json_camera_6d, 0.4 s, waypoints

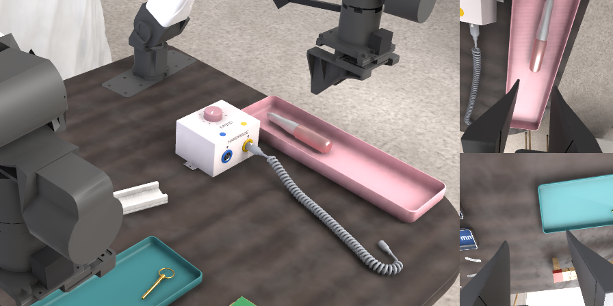R -221 135 689, -8 79 61, 64 -42 64, 75. L 146 -109 1075, -5 83 55, 70 -36 61, 43. Camera 635, 7 -82 -57
{"right": {"position": [-0.221, 0.135, 0.689], "rotation": [-0.761, -0.443, 0.474, 0.644, -0.424, 0.637], "gripper": 0.075}, "left": {"position": [0.146, -0.109, 1.075], "rotation": [-0.709, -0.422, 0.565, 0.703, -0.363, 0.611], "gripper": 0.043}}

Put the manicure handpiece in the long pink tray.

{"right": {"position": [-0.221, 0.135, 0.689], "rotation": [-0.761, -0.443, 0.474, 0.644, -0.424, 0.637], "gripper": 0.075}, "left": {"position": [0.145, -0.112, 1.074], "rotation": [-0.709, -0.426, 0.563, 0.703, -0.363, 0.611], "gripper": 0.043}}
